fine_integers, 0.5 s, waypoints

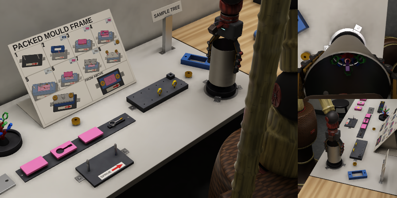R 582 -230 918, 0 0 -100, -97 -23 0, 99. Camera -471 653 1739, 71 -38 -59, -48 -88 -1
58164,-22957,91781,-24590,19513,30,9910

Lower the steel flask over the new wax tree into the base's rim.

58160,-23014,90198,-24583,19501,-46,8961
